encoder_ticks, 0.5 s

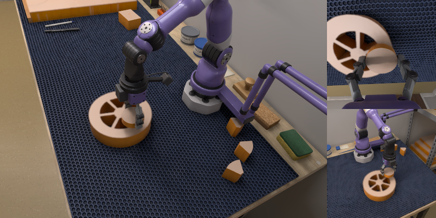R joints -10 15 109 -1 56 11, 300 57 98, 0 1 -100, 0 100 1, 63. Camera 478 460 614, -38 -56 -73, -88 46 11
1931,2219,3284,2037,2689,2173,63

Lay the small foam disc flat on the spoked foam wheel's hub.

2058,2267,3275,2048,2650,2037,63
